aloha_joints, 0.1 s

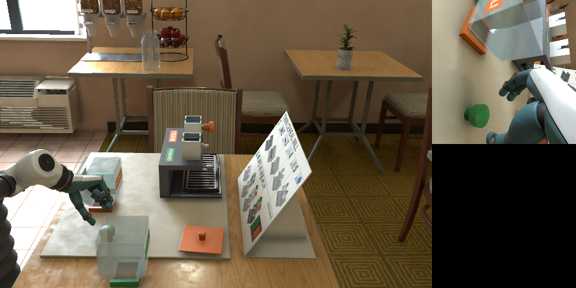R joints -41 10 128 -24 -50 3, 239 -337 856, 6 -49 -87, 99 11 0, 58, tips 15 11 124, 24 83 125, 6 84 125, -10 40 66, -21 39 59. Torso joints 421. Base. Camera -535 -1000 1516, 84 35 -42, 40 -92 2
[-0.712, 0.179, 2.233, -0.414, -0.869, 0.045, 0.60, 0.015, 0.011, 0.124, 0.024, 0.083, 0.125, 0.006, 0.084, 0.125, -0.010, 0.040, 0.066, -0.021, 0.039, 0.059, 0.421, 0.000, 0.000, 0.000]

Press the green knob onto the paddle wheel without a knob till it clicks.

[-0.691, 0.193, 2.128, -0.440, -0.802, 0.094, 0.60, 0.015, 0.010, 0.124, 0.024, 0.083, 0.125, 0.006, 0.084, 0.125, -0.010, 0.040, 0.066, -0.021, 0.039, 0.059, 0.421, 0.000, 0.000, 0.000]
